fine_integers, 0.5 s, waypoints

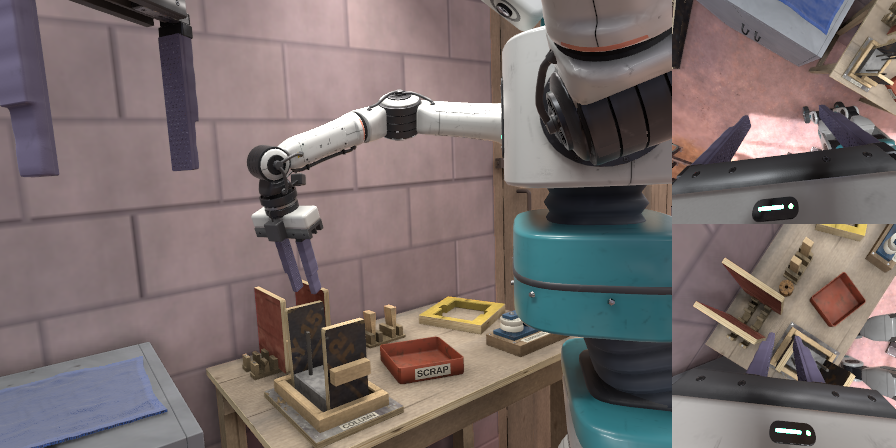R 527 -113 204, -6 -32 -95, -98 19 0, 34. L 416 405 450, 0 0 -100, 0 -100 0, 128. Base. Camera 127 675 431, 38 -92 -12, -92 -37 -6
52716,-11302,20357,18231,-22222,3044,3440,41556,40507,44999,31407,3,10,12800,0,0,0

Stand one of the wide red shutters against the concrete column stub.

54783,-15099,20280,24893,-17376,2148,3440,41556,40501,45004,31415,2,11,12800,-10,2,2
